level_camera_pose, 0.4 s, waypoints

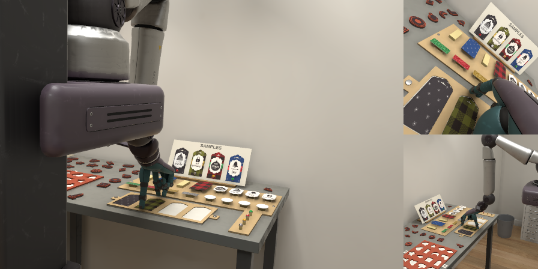R -119 330 984, 0 100 2, 35 -2 94, 96, tips 15 -11 123, 24 103 125, 6 105 125, -10 40 66, -21 39 59. Base. Camera 348, 1 15 99, 100 -6 0
R470583496500600502535498594096t500500500i500500500m500500500r500500500l500500500 B500500500

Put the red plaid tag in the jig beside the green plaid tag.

R497577528501600503536497593096t500500501i500501500r500500499
